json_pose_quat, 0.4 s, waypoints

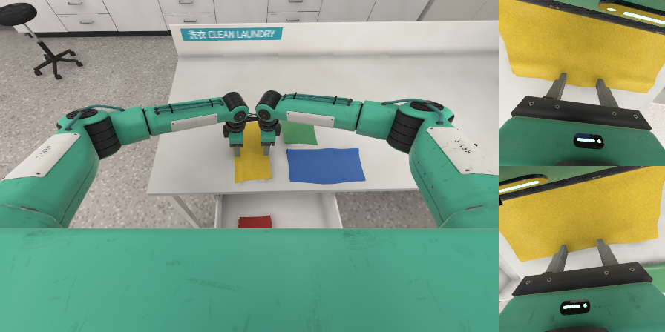R 600 -64 819, 0 -1 -100, 100 2 0, 59. L 595 47 818, 0 1 -100, -100 -3 0, 59. Base. Head 0 60. Camera 123 0 1493, 49 0 -87, 0 -100 0
{"right": {"position": [0.600, -0.064, 0.819], "rotation": [0.002, 0.699, 0.715, -0.003], "gripper": 0.059}, "left": {"position": [0.595, 0.047, 0.818], "rotation": [0.001, -0.716, 0.698, 0.003], "gripper": 0.059}, "base": [0.000, 0.000, 0.000], "head": [0.001, 1.049]}

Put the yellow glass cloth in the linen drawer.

{"right": {"position": [0.600, -0.064, 0.813], "rotation": [0.002, 0.699, 0.715, -0.004]}, "left": {"position": [0.595, 0.047, 0.812]}, "head": [0.001, 1.046]}
